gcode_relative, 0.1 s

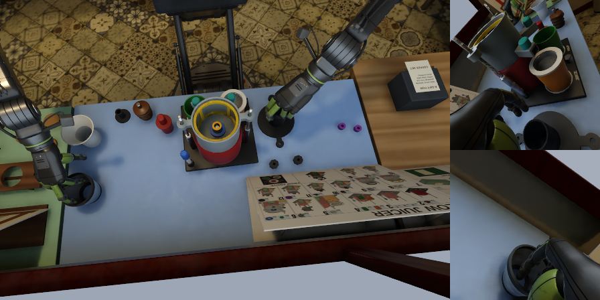R 545 -413 845, 7 12 -99, 100 -4 6, 81, tips 15 -12 123, 21 54 125, 4 114 124, -12 55 122, -28 76 109. L 418 198 866, 0 0 -100, -44 90 0, 69, tips 14 -5 124, 23 -88 126, 6 -89 125, -10 -41 66, -21 -39 60. Base. Camera 722 1 1513, -29 2 -96, 13 99 -2

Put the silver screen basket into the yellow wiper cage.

T1 G91 G1 X-0.7 Y-0.3 Z-2.8 A0.0 B0.0 C0.0 S81.2
